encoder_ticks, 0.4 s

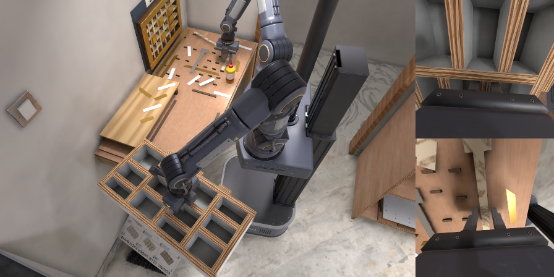R joints 54 31 7 116 -42 24 90, 290 -450 852, 0 1 -100, -98 19 0, 31. L joints 19 4 -24 109 -16 54 -60, 296 471 1043, 0 0 -100, -43 -90 0, 18. Torso joints 584. Base. Camera 151 770 1879, 12 -55 -83, -98 -19 -2
2659,2399,2123,3367,1566,2325,3071,31,2266,2099,1779,3284,1868,2667,1360,18,584,0,0,2048

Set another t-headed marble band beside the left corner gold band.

2688,2288,2187,3378,1660,2421,2989,31,2223,2075,1815,3337,1835,2655,1378,0,585,0,0,2048
